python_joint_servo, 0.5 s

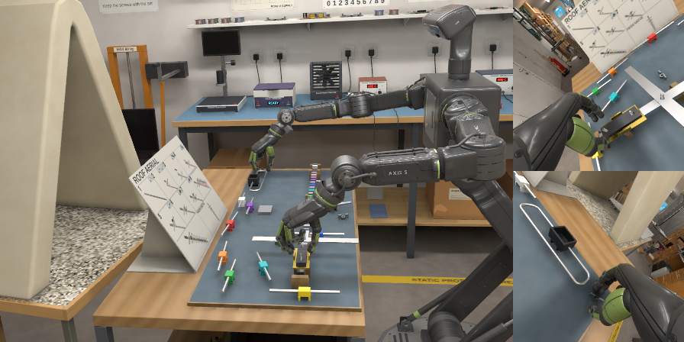R joints 71 36 -72 49 83 -49 -14, 680 -302 25, 0 1 -100, 93 36 1, 25, tips 15 26 125, 23 66 126, 6 67 125, -10 40 66, -21 39 60. L joints 71 87 -75 85 93 -48 -3, 475 547 106, 1 -2 -100, -100 0 -1, 32, tips 15 -23 124, 24 -70 125, 6 -71 125, -10 -40 65, -22 -39 58. Torso joints 410. Base. Camera 385 1707 683, 15 -94 -31, -99 -14 -5
right.servo_j([1.247, 0.633, -1.253, 0.850, 1.454, -0.850, -0.246])
right.gripper.move(0.025)
right.move_thumb(0.015, 0.026, 0.125)
right.move_index(0.023, 0.066, 0.126)
right.move_middle(0.006, 0.067, 0.125)
right.move_ring(-0.010, 0.040, 0.066)
right.move_little(-0.021, 0.039, 0.060)
left.servo_j([1.237, 1.521, -1.309, 1.483, 1.621, -0.839, -0.060])
left.gripper.move(0.032)
left.move_thumb(0.015, -0.023, 0.124)
left.move_index(0.024, -0.070, 0.125)
left.move_middle(0.006, -0.071, 0.125)
left.move_ring(-0.010, -0.040, 0.065)
left.move_little(-0.022, -0.039, 0.058)
torso.move(0.410)
base.move(0.000, 0.000, 0.000)

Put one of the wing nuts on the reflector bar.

right.gripper.move(0.012)
right.move_thumb(0.015, 0.033, 0.125)
right.move_index(0.023, 0.058, 0.126)
right.move_middle(0.006, 0.062, 0.125)
right.move_little(-0.021, 0.039, 0.059)
left.servo_j([1.237, 1.521, -1.307, 1.485, 1.620, -0.841, -0.060])
left.move_thumb(0.014, -0.024, 0.124)
left.move_little(-0.021, -0.039, 0.060)
